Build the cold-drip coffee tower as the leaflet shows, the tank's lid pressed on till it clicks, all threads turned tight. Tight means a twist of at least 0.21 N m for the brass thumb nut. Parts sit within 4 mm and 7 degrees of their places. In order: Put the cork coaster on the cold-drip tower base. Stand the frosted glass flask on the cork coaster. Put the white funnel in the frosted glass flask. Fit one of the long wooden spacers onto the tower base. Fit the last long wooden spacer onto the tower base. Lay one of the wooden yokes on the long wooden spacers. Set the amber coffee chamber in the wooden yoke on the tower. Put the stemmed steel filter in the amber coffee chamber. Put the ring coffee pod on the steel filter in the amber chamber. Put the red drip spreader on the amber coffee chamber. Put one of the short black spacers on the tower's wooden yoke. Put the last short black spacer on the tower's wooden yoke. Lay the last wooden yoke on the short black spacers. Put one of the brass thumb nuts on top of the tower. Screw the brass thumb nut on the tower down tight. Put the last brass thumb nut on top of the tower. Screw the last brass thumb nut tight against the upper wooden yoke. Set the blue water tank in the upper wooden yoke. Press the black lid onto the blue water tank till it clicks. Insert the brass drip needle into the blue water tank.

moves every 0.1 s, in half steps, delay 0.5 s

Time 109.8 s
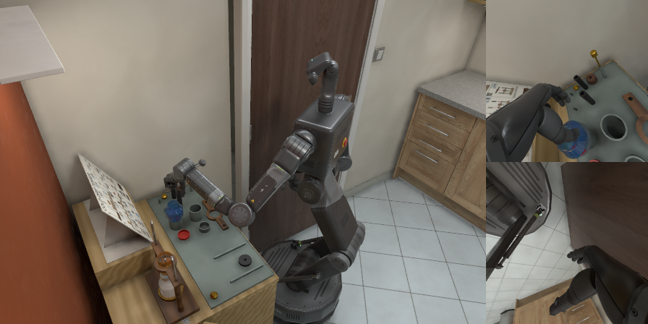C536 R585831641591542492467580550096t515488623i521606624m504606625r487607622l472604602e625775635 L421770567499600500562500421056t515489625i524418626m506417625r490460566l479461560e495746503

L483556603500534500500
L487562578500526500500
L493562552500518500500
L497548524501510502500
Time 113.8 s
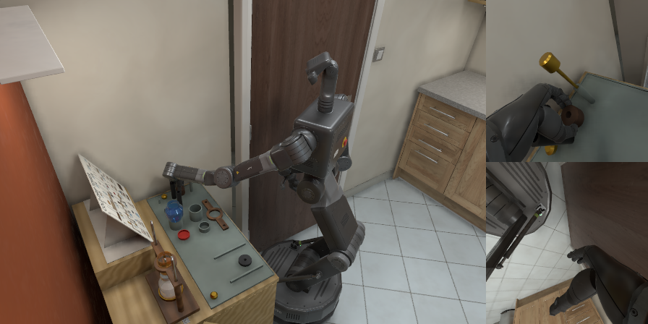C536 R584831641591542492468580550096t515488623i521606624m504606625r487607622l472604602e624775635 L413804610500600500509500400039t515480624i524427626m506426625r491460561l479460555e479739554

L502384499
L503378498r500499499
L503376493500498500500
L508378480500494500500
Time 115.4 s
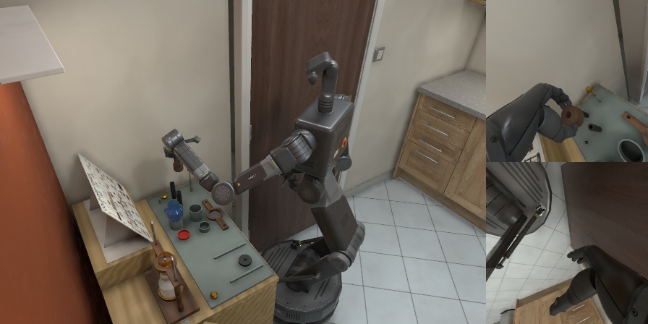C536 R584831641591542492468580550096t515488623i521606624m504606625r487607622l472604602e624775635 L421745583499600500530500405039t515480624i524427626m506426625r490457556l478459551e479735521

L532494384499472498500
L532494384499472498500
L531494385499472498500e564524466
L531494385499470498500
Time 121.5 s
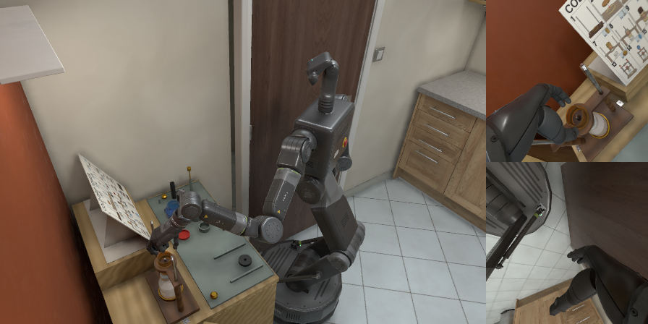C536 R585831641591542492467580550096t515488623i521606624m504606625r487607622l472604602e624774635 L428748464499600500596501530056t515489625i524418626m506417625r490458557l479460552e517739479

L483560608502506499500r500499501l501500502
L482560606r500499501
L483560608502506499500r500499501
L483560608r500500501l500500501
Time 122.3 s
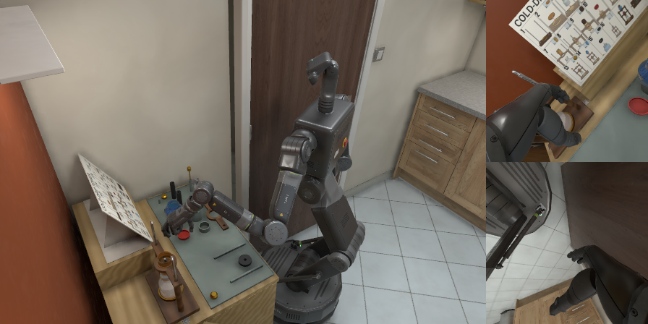C536 R585831641591542492467580550096t515488623i521606624m504606625r487607622l472604602e624774635 L433764498500600499597500524074t515498624i523409626m506409625r490460565l479461558e524751486

L488578583
L491582563500502500500
L495574538500502500500
L498558521
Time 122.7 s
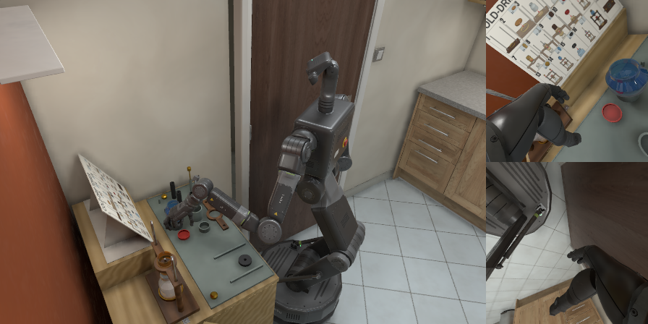C536 R585831641591542492467580550096t515488623i521606624m504606625r487607622l472604602e624774635 L430776519500600499598500520074t515498624i523409626m506409625r490460566l479461559e521756494

L500534507
L500516503
hold
hold
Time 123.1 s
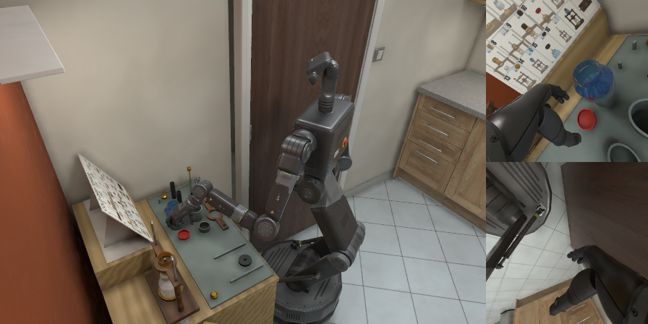C536 R585831641591542492467580550096t515488623i521606624m504606625r487607622l472604602e625774635 L428791533500600500598500518074t515498624i523409626m506409625r490460566l479461559e520762503

hold
L500508500t500496500i500504500m500504501
L500520500
L500536500500502500500
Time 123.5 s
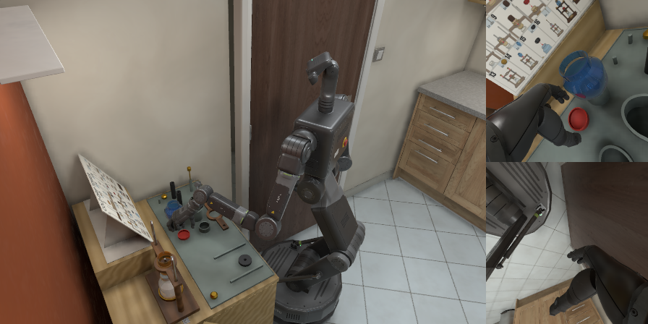C536 R585831641591542492467580550096t515488623i521606624m504606625r487607622l472604602e625774635 L428798535500600500598500517074t515498624i523409626m506409625r490460566l479461559e522764505

L500546500t500495500m500502499r500500499
L498542501t500499500r499500500
L500530503t500497500i500501500m500502500
L500516503t500499500m500502500
Lt500493500i500506500m500507500
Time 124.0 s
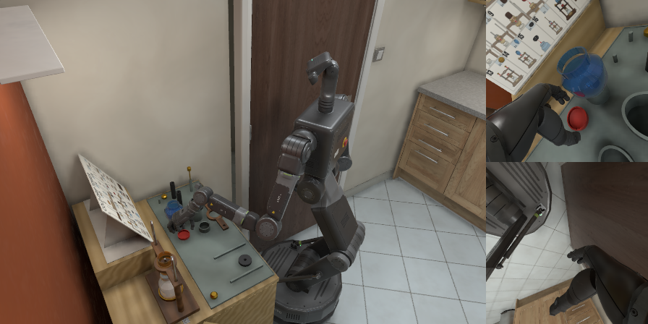C536 R585831641591542492467580550096t515488623i521606624m504606625r487607622l472604602e624774635 L428800534500600500599500517067t515494624i523412626m506412626r490460566l479461559e522764506

Lt500489500i500511500m500512500r501500500
Lt500489500i500511500m500512500
Lt500502500i500512500m500501500
Lt501494499i500501499m500501499
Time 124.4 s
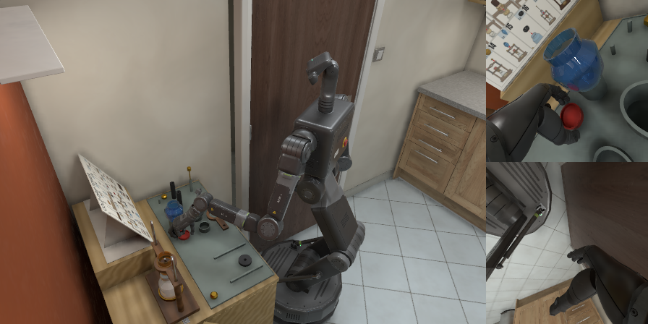C536 R585831641591542492467580550096t515488623i521606624m504606625r487607622l472604602e624774635 L428808534500600500599500516063t515492624i523413626m506414625r490460566l479461559e524765507

L500500503t501486498i499502499m500504498r500500497l500500498
Lt502478497i499503499m500507498
Lt501482497i499507499r500500497l501500497
Lt501482497i499509499m500510498r500500497
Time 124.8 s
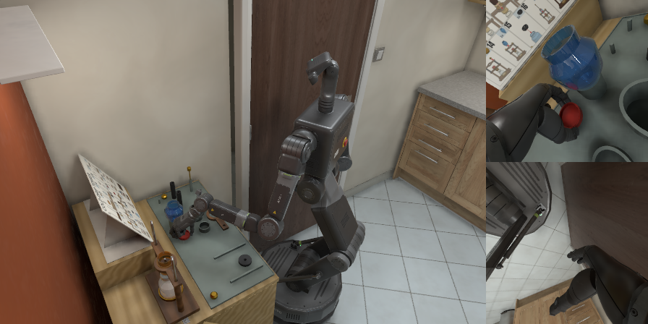C536 R585831641591542492467580550096t515488623i521606624m504606625r487607622l472604602e624774635 L428809534500600500599500516051t515487625i524421626m506422626r490460566l479461559e524766507

L498496501l501499498
L498494501r500500497l500500498
L498484501
L500476503r500500497l500500498
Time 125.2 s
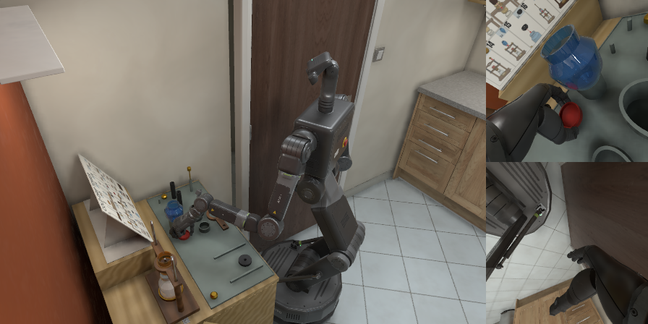C536 R585831641591542492467580550096t515488623i521606624m504606625r487607622l472604602e624774635 L428809534500600500599500516049t515485624i524420625m506422625r491460563l479461558e524766507

L500466497
L502462486500498500500r499499498l500499498
L506450467
L508440445500496500500
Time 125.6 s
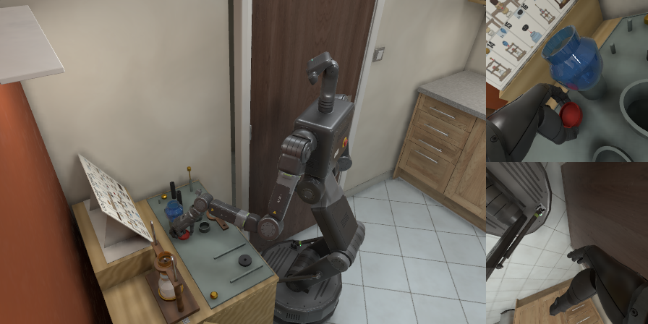C536 R585831641591542492467580550096t515488623i521606624m504606625r487607622l472604602e624774635 L428808534500600500599500516049t515485624i524421625m506422625r491460560l479460555e524766507

L511428426r500499499l500499499
L514420416499496498500e510462439
L515414411499496498500
L513414412500496500500r500499499
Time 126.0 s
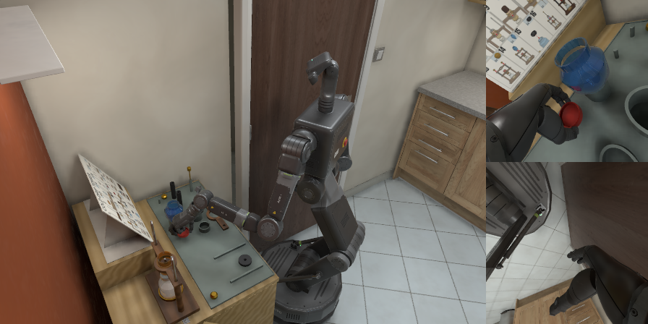C536 R585831641591542492467580550096t515488623i521606624m504606625r487607622l472604602e624774635 L428802532500600500599500517049t515485624i524421625m506422625r490460558l479460553e523765505

L512416410500496500500
L514416409499496498500
L514416409499494498500
L514416409
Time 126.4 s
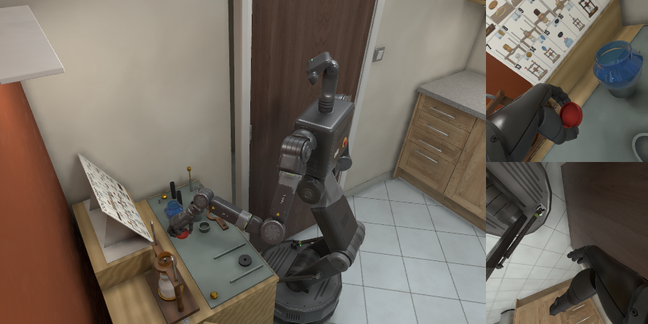C536 R585831641591542492467580550096t515488623i521606624m504606625r487607622l472604602e624774635 L430788517500600500598500520049t515485624i524421625m506422625r490459557l478459552e525759496

L512416410500496500500
L512416410500496500500
L507418409499494498500
L495424410499494498500
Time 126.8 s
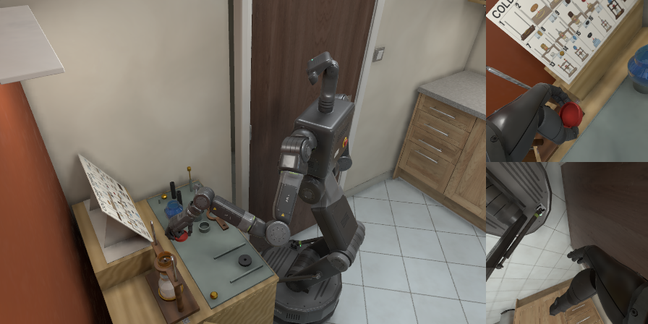C536 R585831641591542492467580550096t515488623i521606624m504606625r487607622l472604602e624774635 L433772499500600500598500522049t515485624i524421625m506422625r490458556l478458551e527752486

L475444420
L455466434498496501500
L446496452498496501500
L451516469498496501500
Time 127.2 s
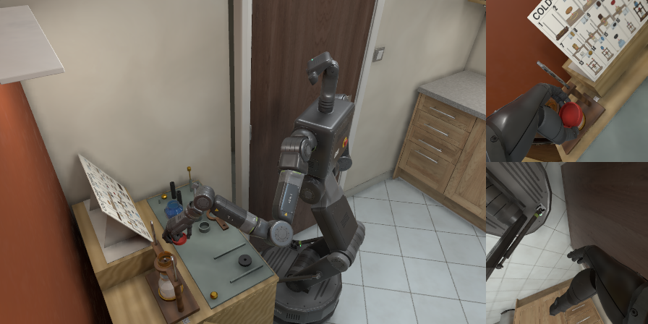C536 R585831641591542492467580550096t515488623i521606624m504606625r487607622l472604602e624774635 L436756481500600501597500525049t515485624i524421625m506422625r490458556l478458551e528746480

L470524485t500483497r500499500l500500499
L487520495
hold
L500502503
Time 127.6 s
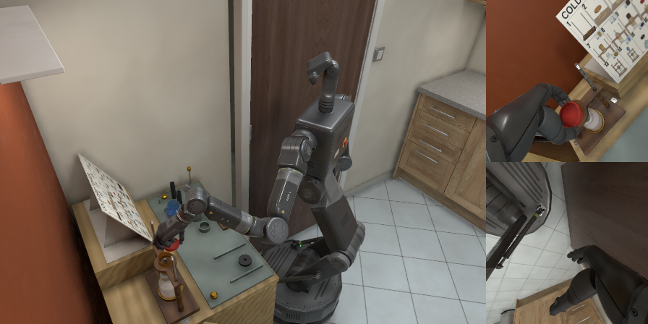C536 R585831641591542492467580550096t515488623i521606624m504606625r487607622l472604602e624774635 L431746465500600501596500528049t515485624i524421625m506422625r490458556l478458551e522738476

hold
hold
L500506503497498500500
L500512503
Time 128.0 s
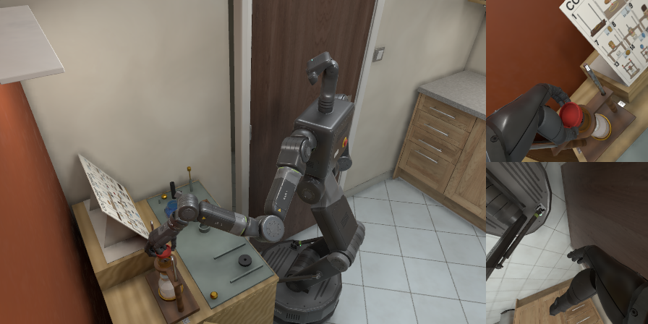C536 R585831641591542492467580550096t515488623i521606624m504606625r487607622l472604602e624774635 L425750462500600500596500529049t515485624i524421625m506422625r490457556l478458551e518735476

L501520502
L500520500498500501500
L500518500
L500514503
hold
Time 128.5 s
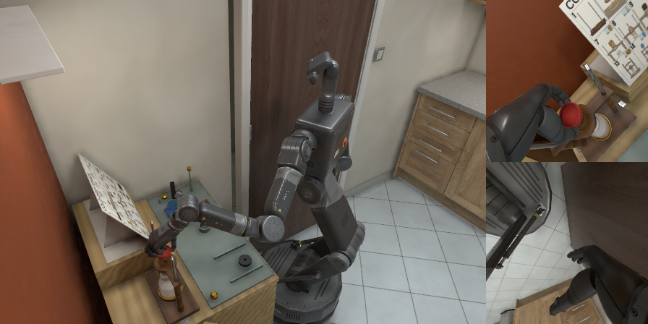C536 R585831641591542492467580550096t515488623i521606624m504606625r487607622l472604602e624774635 L425751462500600500596500530049t515485624i524421625m506422625r490457556l478458551e518736476

hold
L500502503
hold
hold
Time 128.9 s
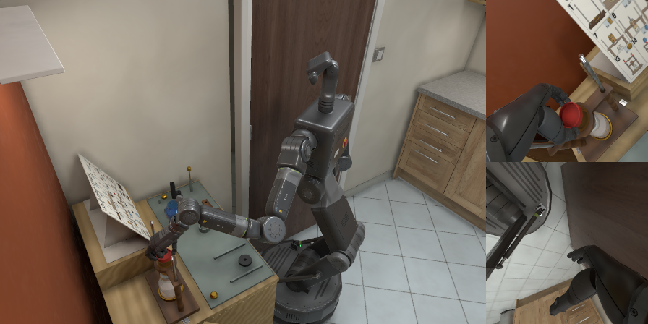C536 R585831641591542492467580550096t515488623i521606624m504606625r487607622l472604602e624774635 L425755461499600499595501530049t515485624i523421625m506422625r490457556l478458551e520738477

L500500503t500491499i500504499m500505499
L500498503t501500500i500500501m500501500
Lt500501500i500499500m500499500
L500496503t500501500i500498500m500498500
L500488503t500501500i500498500m500498500
L501474504t500502500i500497500m500497500
L502454506t500508500i500493500m500492500r500501502l500501503e493478487
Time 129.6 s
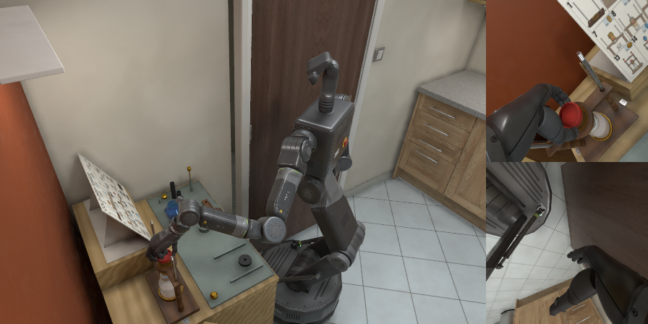C536 R585831641591542492467580550096t515488623i521606624m504606625r487607622l472604602e624774635 L425756461499600499595501530051t514486624i524420625m506422625r490457556l478458551e520738477

L509444509500504500500t500496500i500503500m500503500r500503510l501502509
L527452520500508500500i500504500m500505500
L543470533500512500500t500494500i500504500m500505500
L546490554499516498500t500496500i500505500m500504500
L535504573499520498500i500502500m500501500
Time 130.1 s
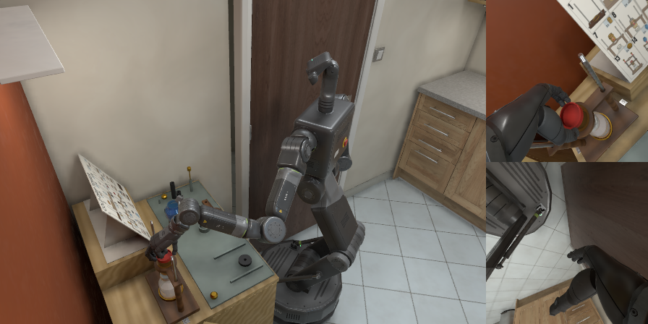C536 R585831641591542492467580550096t515488623i521606624m504606625r487607622l472604602e624774635 L426754461500600499595501530055t515488624i524418626m506419625r490457556l478458551e520738477

L518518598500522497500t501492499i500504499m500504499r500499498l500500498
L502524614502524499500t501500500i500501500m500501500r500499500l500501500
L491528622502526499500t500495500i500504500m500504500r500500499l500500499
L485530624502526499500t500502500i500501500m500500501r500500501l500500501
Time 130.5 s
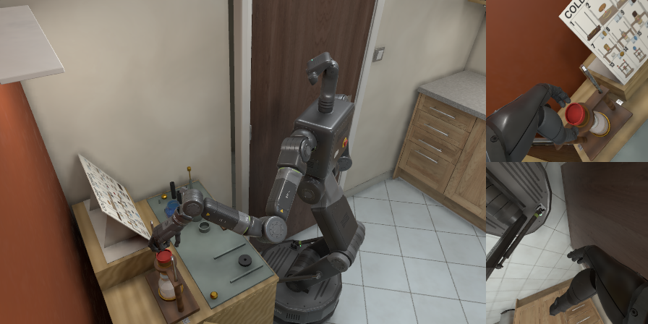C536 R585831641591542492467580550096t515488623i521606624m504606625r487607622l472604602e625774635 L430746465499600499597501526051t515485624i524419626m506421625r490460566l479461559e521736475

L482530623502524499500t500502500
L478528621501524502500i500499500
L478528624501524502500e468494510
L478528621500524500500
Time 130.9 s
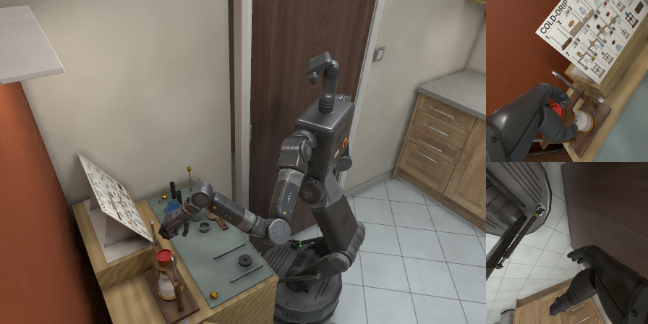C536 R585831641591542492467580550096t515488623i521606624m504606625r487607622l472604602e624774635 L435748481500600498599501512042t515480624i524423625m506424625r490460565l479461558e524741477

L478530621502524499500
L476530621502524499500
L477530622503524500500
L477528622501524502500
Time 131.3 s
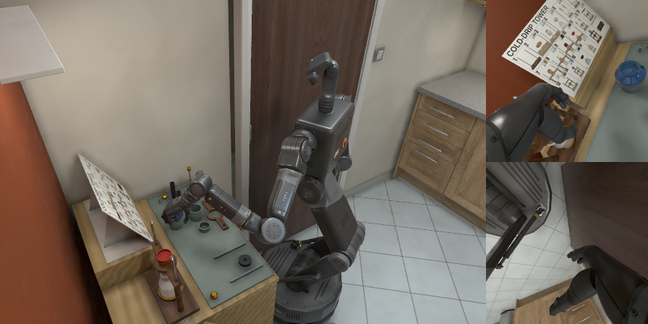C536 R585831641591542492467580550096t515488623i521606624m504606625r487607622l472604602e624774635 L431754505500600499600500495043t515482624i524424625m506424626r490460566l478461559e520742480

L477528622501524502500
L477530622501524502500
L476532625503524500500
L477532622502524499500
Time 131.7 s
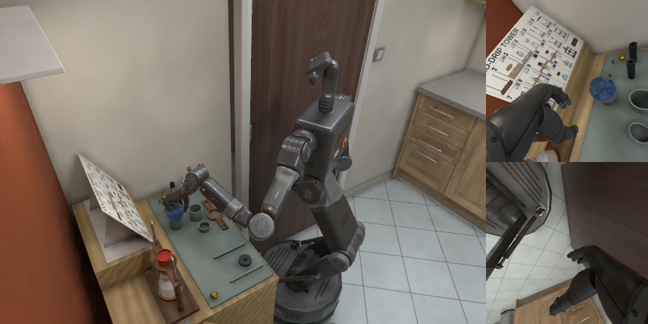C536 R585831641591542492467580550096t515488623i521606624m504606625r487607622l472604602e624774635 L427761528500600499598499479044t515483624i524424625m506424626r490460566l478461559e511740483

L477534619500524500500
L480536613501522502500
L482538596501518502500
L486536574501514502500
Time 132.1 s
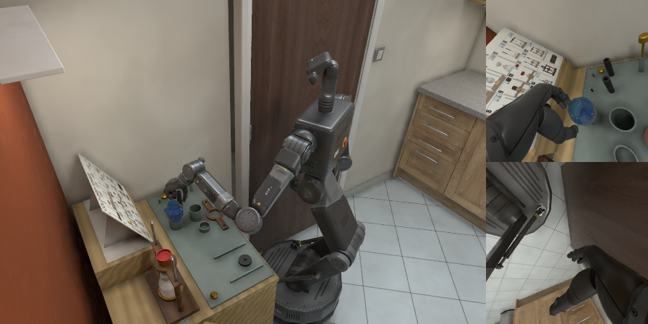C536 R585831641591542492467580550096t515488623i521606624m504606625r487607622l472604602e625774635 L423767551500600499593500463044t515483624i524424625m506424626r490460566l478461559e501743494

L493530545500510500500
L498520521
L500510507
L501502502501500502500
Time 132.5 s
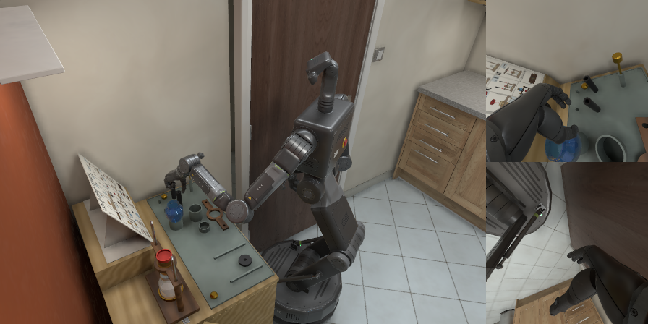C536 R585831641591542492467580550096t515488623i521606624m504606625r487607622l472604602e625774635 L418774574500600499586500449044t515483624i524424625m506424626r490460566l478461559e492747510

hold
hold
hold
hold
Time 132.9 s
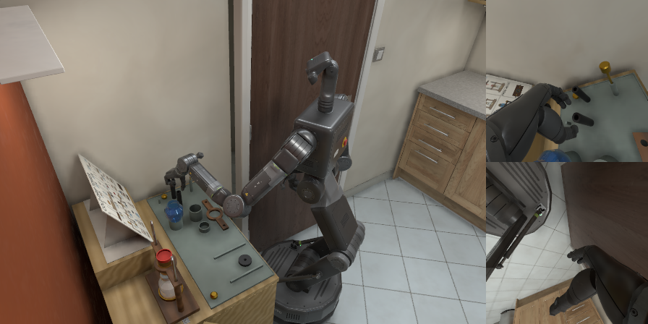C536 R584831641591542492468580550096t515488623i521606624m504606625r487607622l472604602e624774635 L416780585500600499582499443044t515483624i524424625m506424626r490460566l478461559e490749518

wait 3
L500508500t500495501i500505500m500505500
L502518499
L503536500t500495500
L501544502t500496499i500502500m500503499
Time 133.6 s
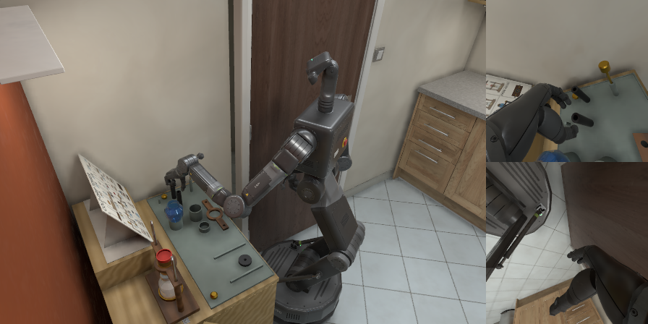C536 R585831641591542492467580550096t515488623i521606624m504606625r487607622l472604602e624774635 L416780585500600500582500443044t515483624i524424625m506424626r490460566l478461559e491749518

L500542503500502500500t500499500m500501500
L500530500t499498500i500503500m500503500
L501516502t499496500i500505500m500505500
L501508502t500495500i500505500m500505500
Lt500495500i500505500m500505500
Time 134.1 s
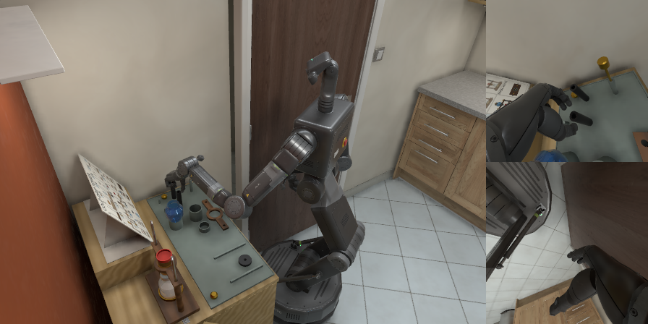C536 R585831641591542492467580550096t515488623i521606624m504606625r487607622l472604602e624774635 L416784584500600500582500443035t515478625i524429625m506429626r490460566l478461559e492750518

Lt500496500i500505500m500505500
Lt500496500i500505500m500505500
Lt500501500i500506500m500505500
Lt501495499i499503499m500503499
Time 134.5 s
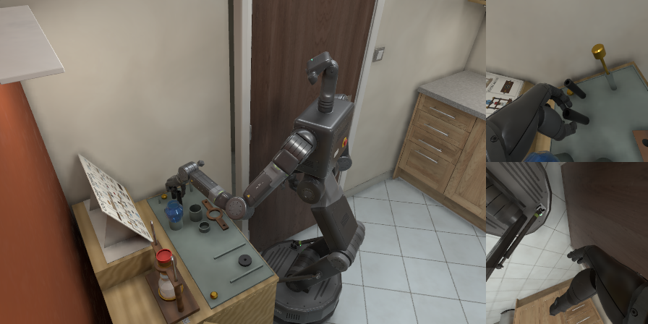C536 R585831641591542492467580550096t515488623i521606624m504606625r487607622l472604602e624774635 L416790584500600500581500442029t515475624i524432625m506432625r490460566l478461559e493752518

Lt502482494i498507497m499507496r500500498l501500498
Lt503470489i498511495m499511494r500500497
Lt503470488i498513495m499512494l501500497
L501496502t502474490i498514495r500500497
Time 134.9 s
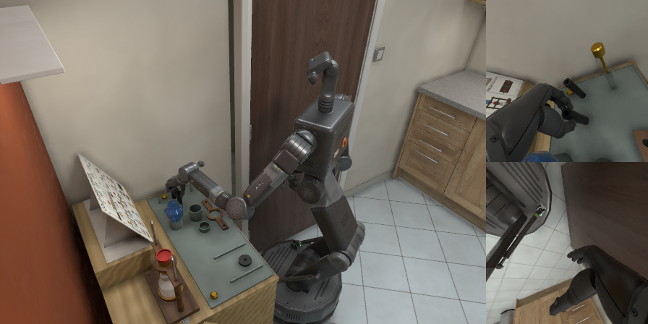C536 R585831641591542492467580550096t515488623i521606624m504606625r487607622l472604602e624774635 L416791584500600500581500442019t515471625i524437626m506438626r490460566l478461559e493752518

L501492502t502476491r500500497l500500498
L501484502t502478492i498513496m500511495l500500498
L500472503t502480493i498512497m501510496r500500497l500500498
L500452503t502481493i498511496m501509496l500499498
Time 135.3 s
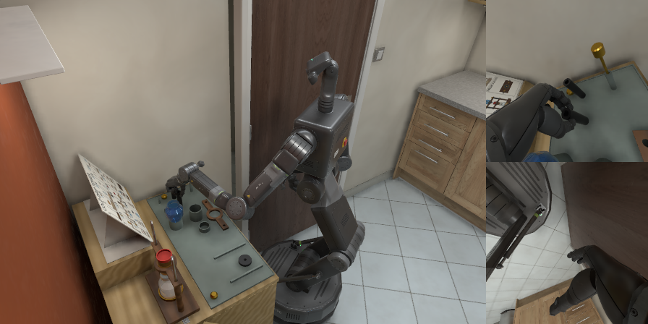C536 R585831641591542492468580550096t515488623i521606624m504606625r487607622l472604602e624774635 L416791584500600500581500442015t515469624i524438625m506440625r490460564l479461558e493752518

L501436502t501482494i498510496m500508496r500499497l500499498
L503440498499498498500t501484495i497509497m499508497l500499498
L507454493499496498500t501485495m500507497l500499498
L518460477500492500500i498508497m500507497r499499498
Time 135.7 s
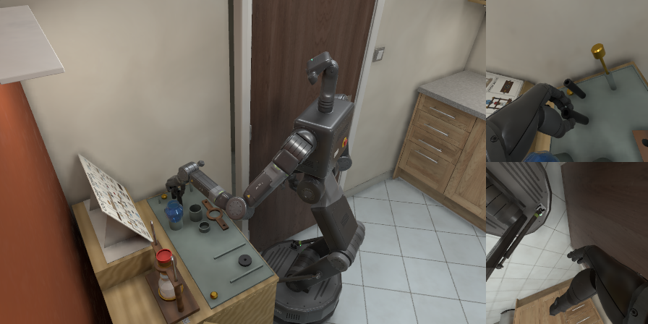C536 R585831641591542492467580550096t515488623i521606624m504606625r487607622l472604602e624774635 L416790584500600500581500442014t515468624i524439625m505440625r490460561l479461555e493752518

L530458456500490500500l500499499
L544448434500484500500i499509497r499499499
L554442420500482500500t502483495i498510497m500508497r500498499
L558438412500480500500t502482494m500509496e537482422
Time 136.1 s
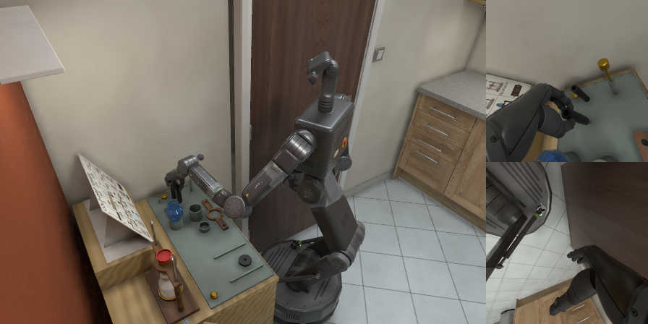C536 R585831641591542492468580550096t515488623i521606624m504606625r487607622l472604602e624774635 L416780584500600500582500442015t515468624i524439625m506440625r491459558l479460553e491749517

L559436411499480498500i498511497
L559436411499478498500
L559436411499478498500
L559438411499478498500
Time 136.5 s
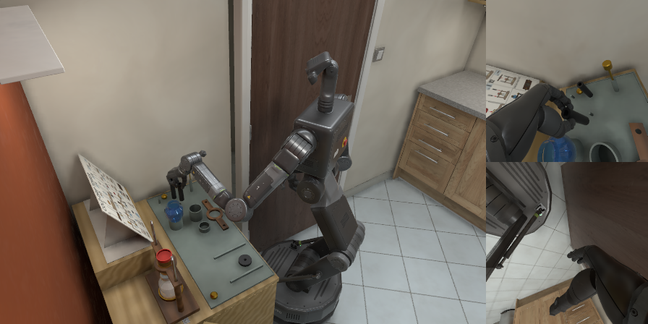C536 R584831641591542492468580550096t515488623i521606624m504606625r487607622l472604602e624774635 L421772576500600500585500448015t515468624i524438625m506439625r490458556l478458551e493748509

L560436408499478498500t501484495i498509497m500508497
L557436408499478498500e552498463
L553436406499478498500
L541440402499478498500t502485496m499507497
